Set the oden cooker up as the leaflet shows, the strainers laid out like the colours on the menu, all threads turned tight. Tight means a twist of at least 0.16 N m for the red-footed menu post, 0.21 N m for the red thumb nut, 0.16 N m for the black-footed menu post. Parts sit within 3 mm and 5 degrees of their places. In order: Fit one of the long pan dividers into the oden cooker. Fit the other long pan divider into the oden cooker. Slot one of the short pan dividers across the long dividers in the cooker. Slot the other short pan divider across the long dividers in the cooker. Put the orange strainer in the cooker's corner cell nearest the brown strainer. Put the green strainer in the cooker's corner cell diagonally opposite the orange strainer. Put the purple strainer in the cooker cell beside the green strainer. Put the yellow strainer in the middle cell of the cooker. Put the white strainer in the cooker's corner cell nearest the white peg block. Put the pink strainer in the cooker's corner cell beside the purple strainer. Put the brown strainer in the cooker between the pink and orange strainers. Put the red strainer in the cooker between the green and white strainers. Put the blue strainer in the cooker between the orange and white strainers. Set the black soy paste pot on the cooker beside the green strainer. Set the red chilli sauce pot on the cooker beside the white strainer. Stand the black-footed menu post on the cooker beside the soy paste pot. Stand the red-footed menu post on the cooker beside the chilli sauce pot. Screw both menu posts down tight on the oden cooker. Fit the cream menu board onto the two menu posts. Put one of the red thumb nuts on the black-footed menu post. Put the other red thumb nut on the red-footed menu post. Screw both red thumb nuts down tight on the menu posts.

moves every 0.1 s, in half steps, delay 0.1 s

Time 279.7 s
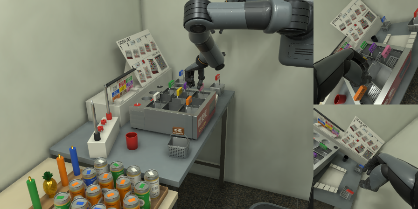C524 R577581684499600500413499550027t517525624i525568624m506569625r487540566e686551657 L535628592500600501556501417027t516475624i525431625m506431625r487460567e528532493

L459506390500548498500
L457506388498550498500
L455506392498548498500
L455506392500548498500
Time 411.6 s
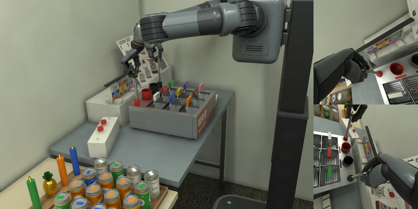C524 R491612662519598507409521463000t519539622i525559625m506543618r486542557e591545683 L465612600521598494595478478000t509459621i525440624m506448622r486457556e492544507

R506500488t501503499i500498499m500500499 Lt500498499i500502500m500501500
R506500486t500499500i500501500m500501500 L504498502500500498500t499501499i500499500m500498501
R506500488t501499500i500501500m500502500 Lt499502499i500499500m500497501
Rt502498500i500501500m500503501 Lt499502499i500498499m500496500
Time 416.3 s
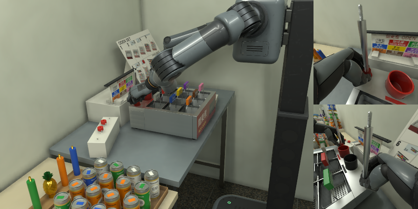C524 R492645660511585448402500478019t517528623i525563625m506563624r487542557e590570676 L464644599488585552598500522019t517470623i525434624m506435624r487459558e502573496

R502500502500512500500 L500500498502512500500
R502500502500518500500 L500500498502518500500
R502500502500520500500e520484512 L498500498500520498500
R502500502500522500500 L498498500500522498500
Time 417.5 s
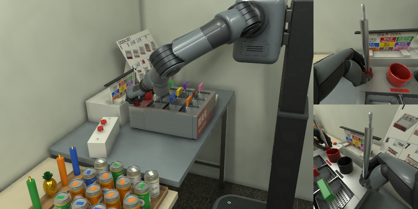C524 R492644660496585448400500508018t513528623i525563625m506563625r486543557e598564681 L464644598504585553600500492017t516469622i525434624m506436624r486457556e500567491

R498504502500508500500t510531488 L502498504500508500500
R498504502500508500500 L502498504502508500500
R500502502500508500500 L502498506502508500500
R500504502500508500500 L502498506500508500500
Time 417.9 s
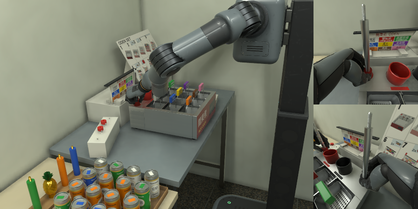C524 R492644661493585448401500513018t514528623i525563625m506563625r486543557e599562681 L464644598507585553599500487017t517469623i525434624m506436624r486457556e500566490

R500504502500508500500 L502498506500510500500
R500504502500508500500 L502498506500510498500
R498504502500508498500 L502498506502508498500
R498504502500508498500t511531487 L502498506502508500500
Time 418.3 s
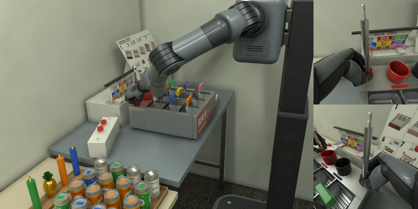C524 R492644660490585448402500518018t514528623i525563625m506563625r486543557e599560682 L464644598509585552598500482017t517469623i525434624m506437624r486457556e500565490

R500504502500508500500 L502498506500510500500
R500504504500510500500e496484504 L502498506500510498500
R498504504500510500500 L502498506502508498500
R498504504500508500500 L504498506502508500500
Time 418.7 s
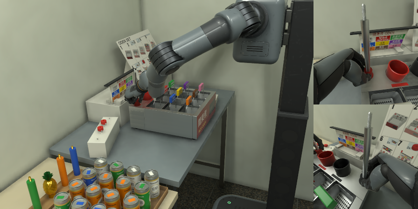C524 R492644661487585449403500524018t515528623i525563625m506562624r486543557e599558682 L464644598512585552597500477017t517469623i525434624m506437624r486457556e500565489

R498504502500508500500 L504498508500510500500
R498504502500508498500 L504498508500510498500
R498502500500508498500 L504498508502510498500
R498504500498508500500t511531488i499483493 L504498508502510500500
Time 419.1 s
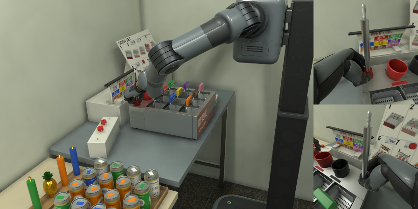C524 R493644661485585450404500528017t515528623i525563625m506562624r486543557e601559682 L464644598515585551596500472017t517469623i525434624m506437624r486457556e500564489

R498504500498508500500 L504498508500510500500
R498504500500510500500 L504498508500510498500
R498504500500510500500 L504498506502510498500
R498504500500508500500 L504498506502510500500t501473489i499517494m500512495
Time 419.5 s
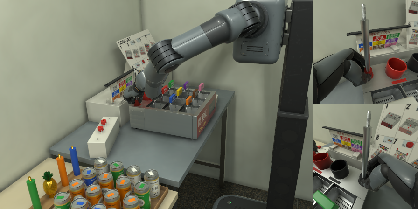C524 R493644661482585450406500533017t516528623i525563625m506561624r486543557e604563682 L463644598518585550594500467017t517469623i525434624m506437624r486457556e499563489

R498502500500508500500 L504498506502510500500
R500500500500500500500 L500500500500500500500
hold
hold
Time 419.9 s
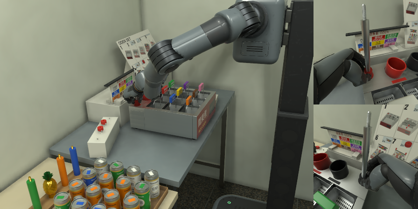C524 R493644661482585451406499533017t516528623i525563625m506561624r486543557e605563682 L463644598518585550594500466017t517469623i525434624m506437624r486457556e500563489

hold
hold
hold
R498502500498510498500
R496504498498518498500
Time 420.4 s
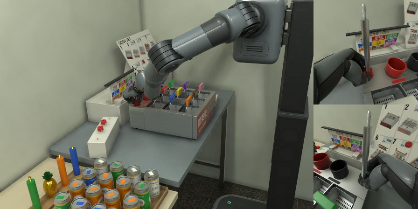C524 R493644661481585451406500535017t516528623i525563625m506561624r486543557e606565681 L463644598518585550594500466017t517469623i525434624m506437624r486457556e500563489

R498504498498522500500
R498504498500522500500t511531487i498482493m500487494
R498504500500518500500 L500500502
R498500500500492500500 L498502500500500500500
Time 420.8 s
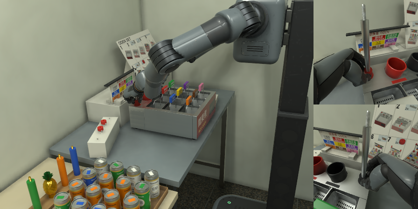C524 R493644661475585453412500547017t516528623i525563625m506561624r486543557e611573678 L463644598517585550594500466017t517469623i525434624m506437624r486457556e500563489

hold
hold
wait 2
Rt505516496i499490497m500494498 Lt500485496i499509498m500506498
Rt500499500i500499500m500499500 L498500498t500499500i500501500m500500501
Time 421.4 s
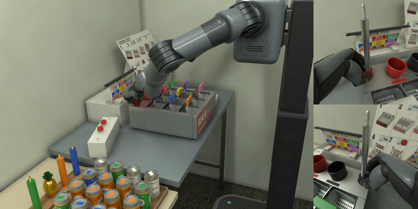C524 R493644661478585452409500541018t517528623i525564625m506560624r486543557e609569680 L463644598517585550594501467018t517470623i525434624m506437624r486457556e500564489

Ri500501500m500501500 Lt500501500i500499500m500499500
Rt501499500i500502500m500502500 Lt500501500i500499500m500498500
Rt501499500i500502500m500503500 Lt500501500i500498500m500497500
Rt501498500i500503500m500503500 Lt500502500i500498500m500496500
Rt501493500i501508500m500510500r500499504 Lt500510500i501491500m500491500r500501504
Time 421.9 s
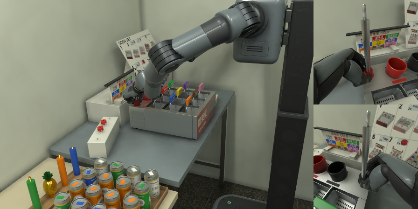C524 R493645661478585452409500542024t516525623i525566625m506563624r486543557e609570680 L463644598517585550594500467023t517472623i526431624m506435624r486457556e500563489

R500500500500502500500t501489500i501510499m500513500r500499505 L500500502t500512500i501491500m500489500r500503506
Rt500492501i501508500r500499505 Lt500508500i501494500r500503507
Rt500497501r500499505 Li500499500r500501505
Rr500499504 Lr500500504
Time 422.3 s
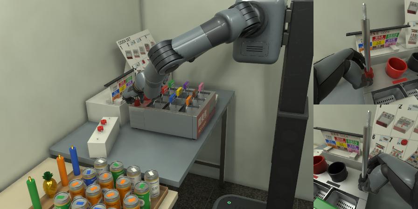C524 R492644661477585452410500543045t517515624i526577625m506576624r487542562e609570679 L463644598517585550594500467043t517483623i526423624m506424624r487460563e500563489

Rt500502500r500499504
Lr500500502
Rm500501501
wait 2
R506494512 L496494490
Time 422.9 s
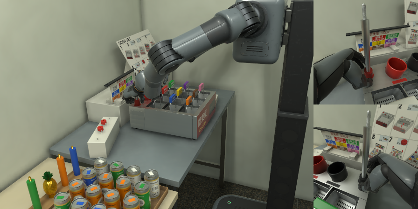C524 R493645661478585452410500543044t517517624i526577625m506577625r487540567e609570679 L463644598517585550594500466043t517483623i526423624m506423624r487460567e500563489

R514484530 L490484470
R516470534 L488470462
R512454526 L490456466
R508448516 L492450478
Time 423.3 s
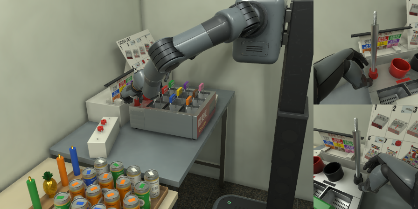C524 R495640666477585452410500543044t517517624i526577625m506577625r487540567e612562682 L461640592517585550594501467043t517483623i526423624m506423624r487460567e500557483

R502450508 L496450492
R500462502 L498462498
R500482500 L500482500
hold
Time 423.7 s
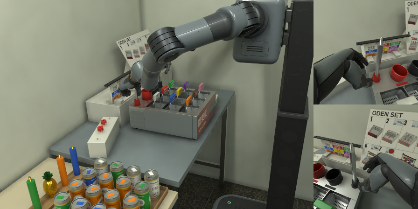C524 R496631668477585452410500543044t517517624i526577625m506577625r487540567e613556684 L460630590517585550594501466043t517483623i526423624m506423624r487460567e500551481

hold
R500466500t500503500i500496500m500496500 L498470500e496468500
R500430500t500504499i500497499m500497499 L498438496498500500500
R500400498t501515498i499492499m500493498r500500498e508432508 L494410488492500504500
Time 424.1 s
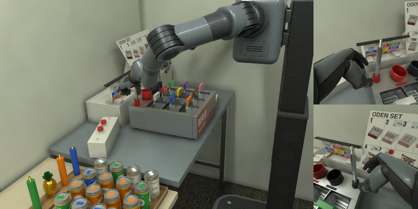C524 R496626668477585452410500543041t517518624i526575625m506575625r487540567e614552684 L460626591517585550594501466043t517483623i526423624m506423624r487460567e499544481

R500386496t500501500i500499500m500499500r500499500 L490396476486502506500
R490382490502500498500t500508498i500495499m500495499r500500499 L482394464480502508500
R474394480506498496500t499495501i500502501m500501501r500500501 L476398454472504510500
R442444460514498492500 L472408446466504512500
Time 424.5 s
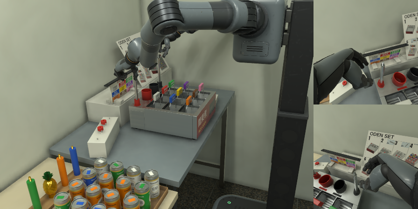C524 R494601667478586454410500543028t517526622i526570624m506571624r487540566e615539685 L457605584513591539594501465043t517483623i526423624m506423624r487460567e503521479

R412496445522500490500i500503500 L468414440464504514500e534416494
R398524437526502488500 L466418440462506514500e532430498
R396534433526502488500 L468422442462506512500
R398536431526502490500 L476450452470504510500
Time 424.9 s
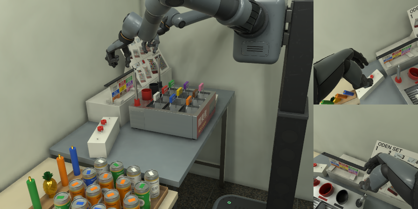C524 R476600655486594468410501543035t517521624i526573624m506573625r487540567e590550682 L451586570504599513592501461043t517483623i526423624m506423624r487460567e510507477

R400538431528500490500e368526441 L486476466480504506500
R400538433528500488500 L492494484488502504500
R402538435526502488500
R412538441524502490500
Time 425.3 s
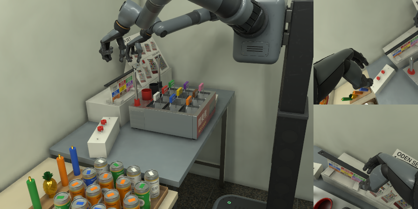C524 R454608641495599487410501543035t517521624i526573624m506573625r487540567e562555666 L448581564500600500591500459043t517483623i526423624m506423624r487460567e511505477

R428536450520500494500 L500500500
R456530468514500498500
R484526486506500500500
R498516498
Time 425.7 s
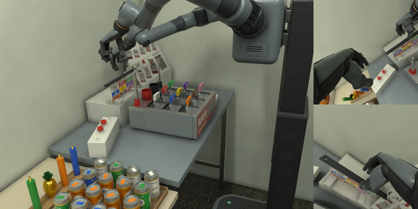C524 R441615632500600499410500544035t517521624i526573624m506573625r487540567e550557652 L447582564500600500591500460043t517483623i526423624m506423624r487460567e511505477

R502508502
hold
hold
R498500498 L500500496
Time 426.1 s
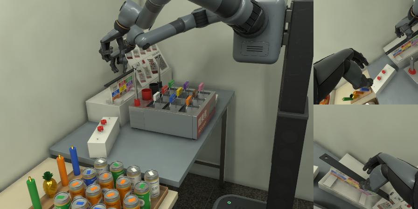C524 R441617633499600499410500544035t517521624i526573624m506573625r487540567e550557652 L448581564500600500591500459043t517483623i526423624m506423624r487460567e511505477

hold
R500502500
R502516502
R502532502t500504500i500499501m500497500
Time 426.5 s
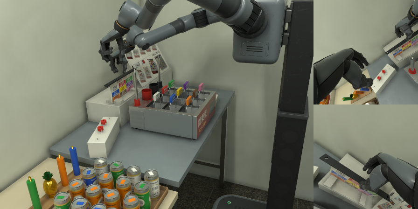C524 R441617633499600500410500544035t517521624i526573624m506573625r487540567e550558651 L448581564500600500591500460043t517483623i526423624m506423624r487460567e511505476

R500536500t500506500i500496501m500495500
R498530498t500506500m500495500
R500516500t500505500i499493500m500495500
R502506500t500504500i499493500m500495500 L500500500
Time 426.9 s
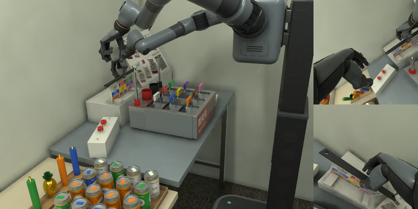C524 R441624633500600499410500544025t517527624i526570625m506568625r487540567e550561650 L448581564500600500591500460043t517483623i526423624m506423624r487460567e511505476

Rt500504500i499493500m500494500
Rt500499500i499493500m500499500
Rt501505499i500496499m500498499
Rt502516495i499493497m500494497r500500498
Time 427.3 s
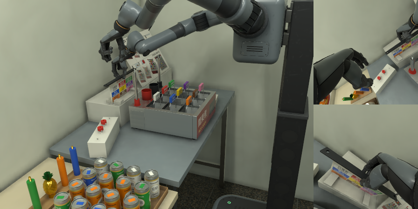C524 R441624633499600499410500544020t516527624i525562626m506564625r487540567e550561650 L448581564500600500591500460043t517483623i526423624m506423624r487460567e511505477

Rt503526491i499490495m500489495r500500497
Rt503527490i499487495m500488495r500500497
Rr500500497
R500498500r500500497
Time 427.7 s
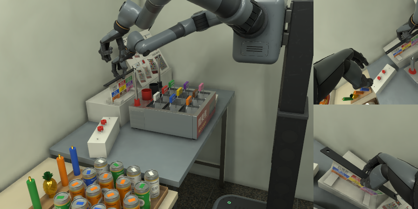C524 R441625633499600499410500544016t517530623i525563625m506563624r487540564e550561650 L447581564500600500591500460043t517483623i526423624m506423624r487460567e511505477

R510484500r500500497e502486514
R524460498r500500497 L500498502
R550442494 L502498502
R578434490r500501497
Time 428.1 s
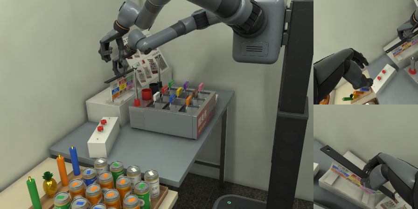C524 R445619632499600500410499544016t516530623i525562624m506563624r487540560e554558657 L447581564500600500591500460043t517483623i526423624m506423624r487460567e511505477

R596430487500502500500
R602432485e560470564
R594438485r500501499e550466550
R580446486e544474538 L500500498
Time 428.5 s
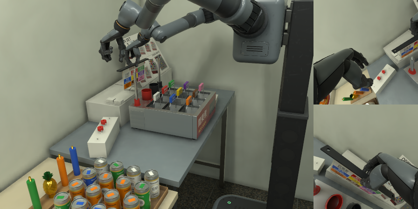C524 R465605630498600500410498545016t516530623i525563625m506563624r487541557e567552670 L448581564500600500591500459043t517483623i526423624m506423624r487460567e511505477

R560466488498502498500e530482524
R534494494
R514508498500500498500
hold
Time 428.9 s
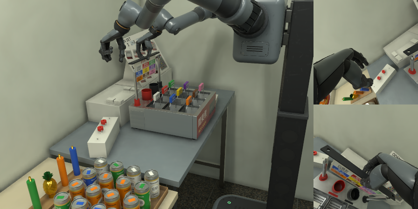C524 R476600628498600499411499545016t516530623i525563625m506563624r487542557e572550674 L448581564500600500591500459043t517483623i526423624m506423624r487460567e511505477

hold
L500500498
R502498498
hold
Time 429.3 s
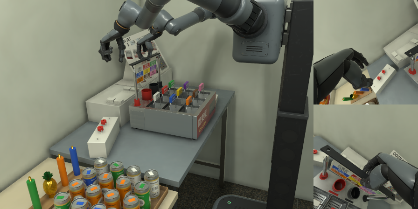C524 R476601628499600499411500545016t516530623i525563625m506563624r487542557e572550674 L447581564500600500591500460043t517483623i526423624m506423624r487460567e511505476

hold
hold
hold
R504504502506500498500 L500500502
R508508502510498496500
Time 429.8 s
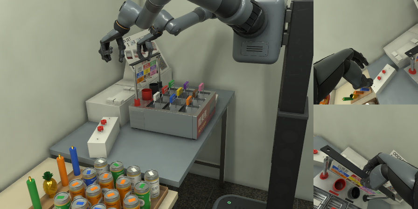C524 R477601628499600500411499545016t516530623i525563625m506563624r487542557e572550674 L447581564500600500591500460043t517483623i526423624m506423624r487460567e511505477

hold
R502500500502500498500
L502500498
hold
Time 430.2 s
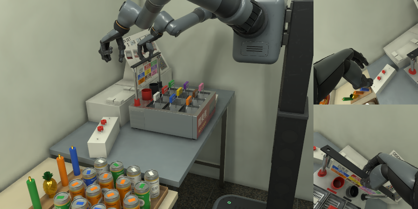C524 R477602628501600504411499545016t516530623i525563625m506563624r487542557e571550673 L447581564500600500591500460043t517483623i526423624m506423624r487460567e511505477

hold
hold
L500498500
hold
